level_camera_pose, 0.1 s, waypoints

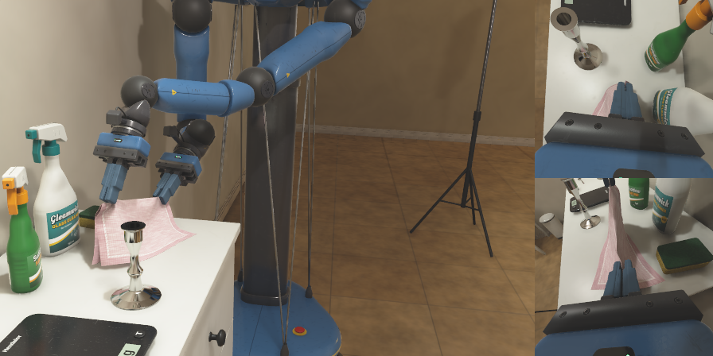R -230 441 1190, -31 49 -82, -93 0 36, 6. L -296 374 1004, -17 81 -56, -95 0 30, 2. Camera 1317, 1 31 95, 100 -4 0
R442610548469549418407500536006 L426594501483581444405500530002

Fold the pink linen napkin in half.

R439602550475556421405500530000 L424591501482581444405500531000
